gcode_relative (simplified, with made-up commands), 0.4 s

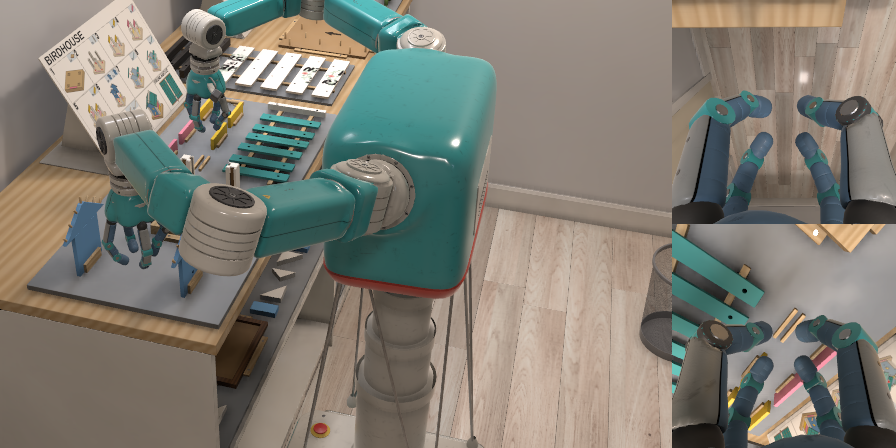R 489 -200 142, 1 0 -100, 99 -16 1, 29, tips 0 -21 122, 21 0 123, 0 21 123, -22 0 123. L 379 365 214, 0 0 -100, -71 -70 0, 32, tips 0 23 123, 22 0 123, 0 -22 123, -23 0 123. Base. Camera -193 1414 1083, 19 -80 -57, -97 -26 4

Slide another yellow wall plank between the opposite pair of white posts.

T1 G91 G1 X23.8 Y-100.1 Z-31.4 A0.3 B0.1 C-24.4 S29.2
T2 G91 G1 X0.0 Y0.0 Z0.0 A0.0 B0.0 C0.0 S32.3
